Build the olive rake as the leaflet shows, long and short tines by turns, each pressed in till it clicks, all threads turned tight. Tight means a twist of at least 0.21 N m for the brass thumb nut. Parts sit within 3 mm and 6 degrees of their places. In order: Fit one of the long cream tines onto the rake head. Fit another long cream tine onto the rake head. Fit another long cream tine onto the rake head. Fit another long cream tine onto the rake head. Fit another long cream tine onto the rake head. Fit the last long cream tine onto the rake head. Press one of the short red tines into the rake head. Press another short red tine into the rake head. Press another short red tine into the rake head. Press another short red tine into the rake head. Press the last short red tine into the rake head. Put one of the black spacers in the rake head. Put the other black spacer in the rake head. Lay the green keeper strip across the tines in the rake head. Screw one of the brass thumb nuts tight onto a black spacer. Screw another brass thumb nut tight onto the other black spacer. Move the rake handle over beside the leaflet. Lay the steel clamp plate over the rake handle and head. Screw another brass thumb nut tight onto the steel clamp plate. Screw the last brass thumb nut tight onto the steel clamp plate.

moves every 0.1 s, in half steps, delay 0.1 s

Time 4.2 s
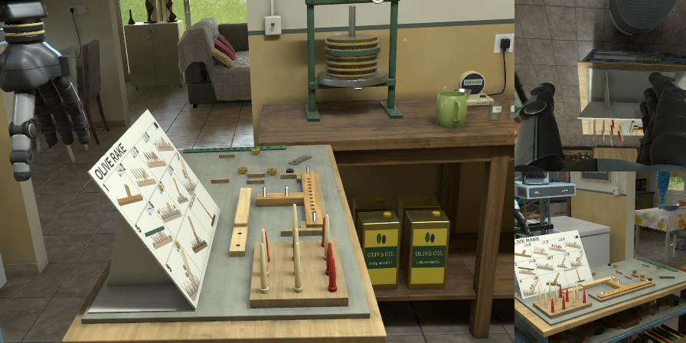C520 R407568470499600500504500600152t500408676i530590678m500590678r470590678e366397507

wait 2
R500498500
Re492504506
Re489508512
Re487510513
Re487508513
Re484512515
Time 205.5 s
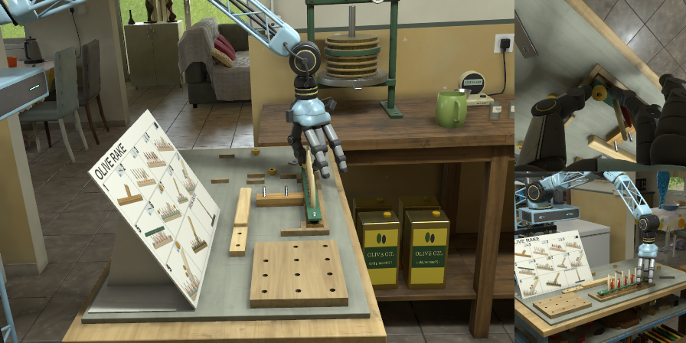C520 R526627605500600500561500421029t500474675i530605670m500527679r470606671e432488606

R498500497500406500500
R500500500500404500500
R500500500500404500500t500501500
R500498500500404500500i500508495m500501500r500507495
R500500500500404500500t500500501i500513492r500512492
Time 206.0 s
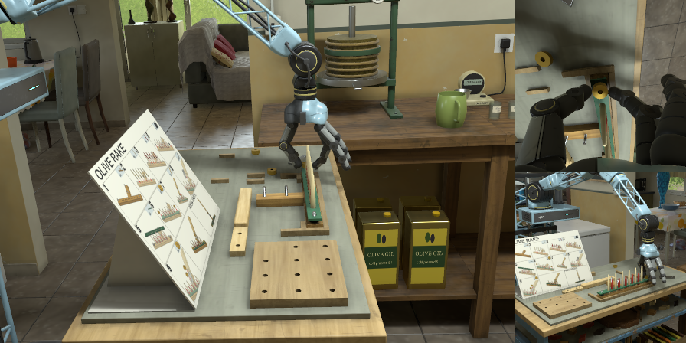C520 R526627604500600500600500497027t500473675i530606670m500524678r470607670e435486595

R500500500500402500500t500499501i500518487m500500501r500517487
R500500500499402498500t500502500m500497500
R500498500499404498500i500505495m500495499r500506495
R500498500498448501500t500506498i500496503m500491497r500496503
R500500497500526500500t500508497i500492506m500486495r500492506
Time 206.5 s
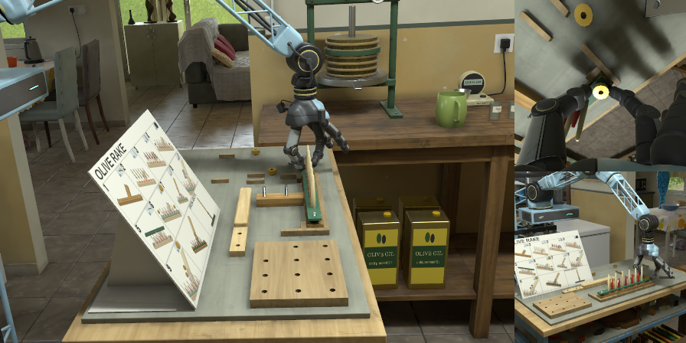C520 R526627605500600500566500576029t500473676i530623658m500526679r470624658e436486586

R500500497500580500500i500492506
R499500496501598502500t500506498i500492506r500492506
R500500497501600502500i500492505r500492505
R499498498500598500500t500505499i500492505m500490497r500492505e491504546
R499498498500598500500i500492505r500492505
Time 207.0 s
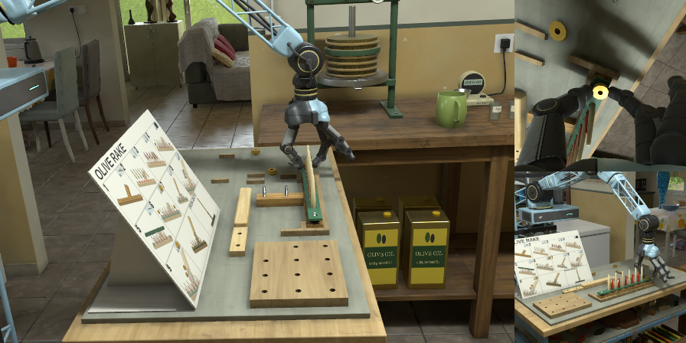C520 R526627604500600500599500511022t500476675i530611667m500521677r470611667e434486596

R499498498500598500500i500493504r500493504
R500500497500596500500t500504499i500496502m500493498r500497502
R500500500500594500500t500501499i500502499m500498499r500502499
R500500500500590500500t500500499i500505497m500501500r500505497
R498502497500558500500
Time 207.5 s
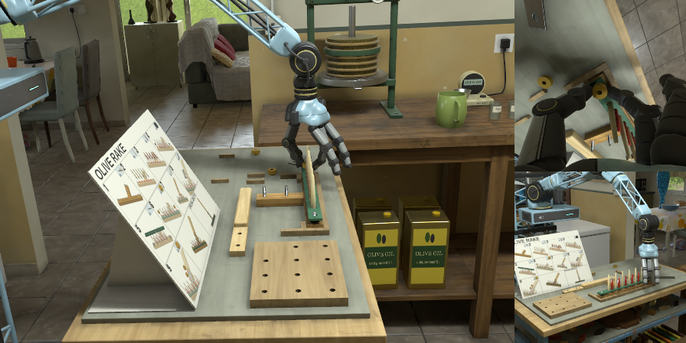C520 R526627605500600500570500429026t500475675i530606670m500524678r470606670e432488605

R495502497498522501500t500500499m500498499
hold
Rt500501500
R495500497501498502500t500501500
R495500497501492502500m500495498
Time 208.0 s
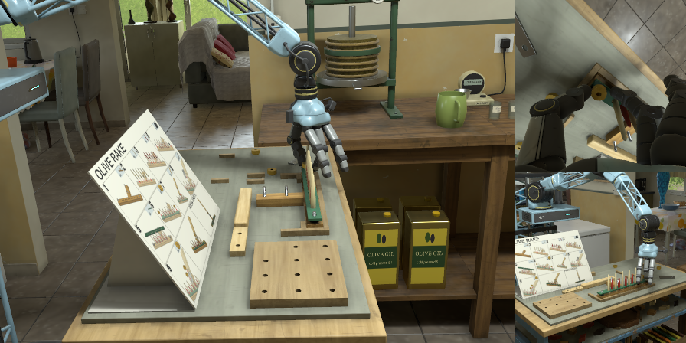C520 R526627604501600500557499418031t500473675i530609668m500528679r470610668e432489606

R495500497500484503500m500494498
R496500498498486501500
Rm500493497
hold
Rm500493497
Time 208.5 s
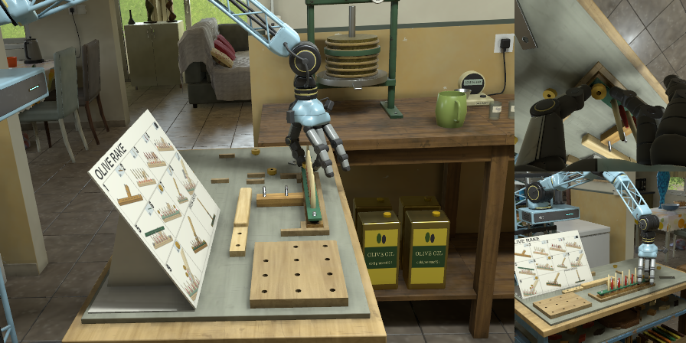C520 R526627604501600500563499422031t500473675i530609668m500527678r470610668e432489606

R497500500501494502500t500500501i500515489m500496499r500515489
R494500499500464500500t500502500i500513491m500494499r500513491
R496500498500430500500t500505499i500504498m500490498r500504498
R497500500498414501500t500499500i500505496m500500501r500505496
R500500500498410501500i500504497m500503501
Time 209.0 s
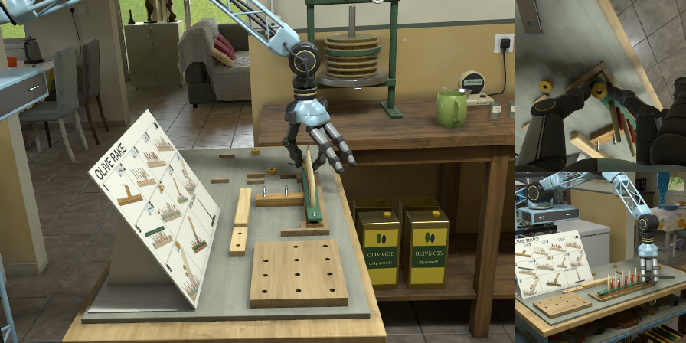C520 R526627604500600500586500449024t500474675i530619661m500522677r470620661e433487601

R501500502500410500500e506494472
R500498500500412500500m500503501
R499498498500412500500m500501500
R500500497500410500500t500501500m500499500
R500500500500410500500
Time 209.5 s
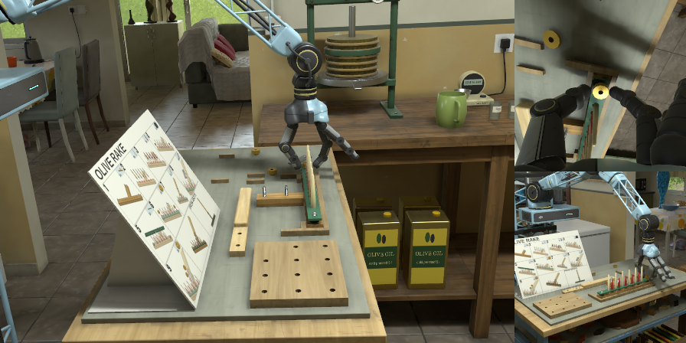C520 R526627604500600500595500530031t500472676i530625657m500526678r470624657e435486592

R500500500500420500500t500503499i500498502m500494498r500499501
R500498500500482500500t500500501i500500499m500499500r500501500
R500500500500554500500t500503500
R498500501500590500500t500502500i500499500m500496499r500499501
R498500501500596500500t500505498i500499501m500491497r500496504
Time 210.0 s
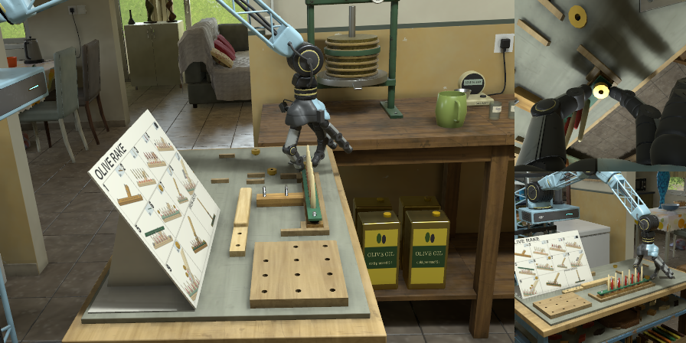C520 R526627604500600500590500544028t500474676i530621660m500525678r470624657e435486592

R500500497500596500500t500507498i500496503m500487496r500493506
R499500498503596500500i500494505r500491507
R498498501503594500500t500504499m500493498r500494505
R500498500500594500500t500501500i500502498m500499500r500501499
R501500502500592500500t500499500i500506495m500501500r500506495
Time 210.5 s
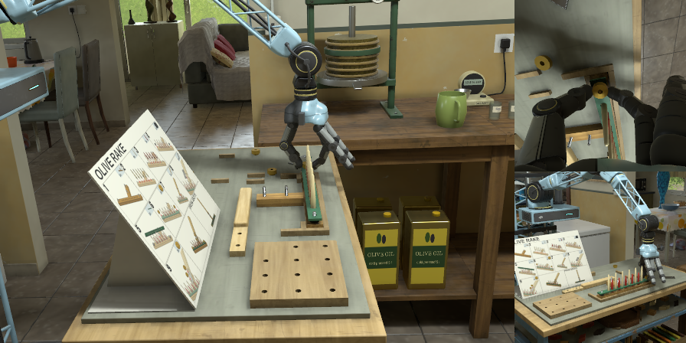C520 R526627604500600501590500456022t500476675i530613667m500521677r470615665e433487601

R500500500500538500500t500499500m500501500
R498502497498462501500m500500499e501500494
R498500497498416501500
R499500498499404498500i500504497
R500498500500404500500i500504496r500504497
